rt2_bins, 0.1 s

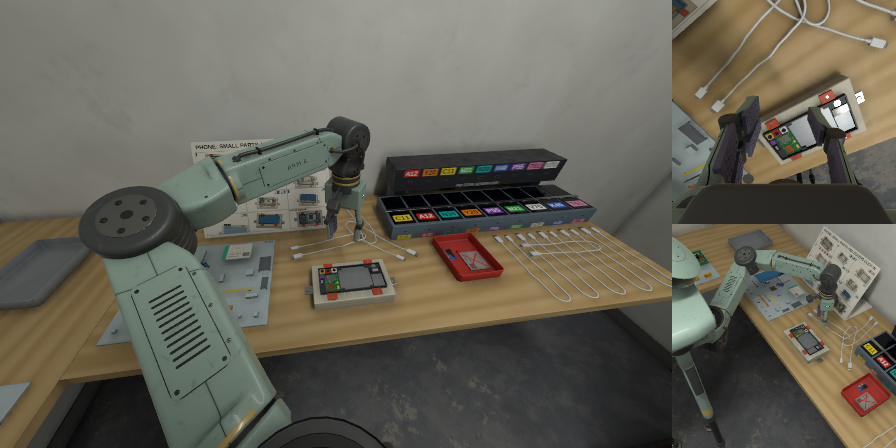R 710 -98 117, 1 0 -100, -51 -86 -1, 56. Base. Camera 241 -12 518, 78 -11 -62, -14 -99 0

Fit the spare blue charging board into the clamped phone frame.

0 129 146 128 128 127 142 135 128 128 128
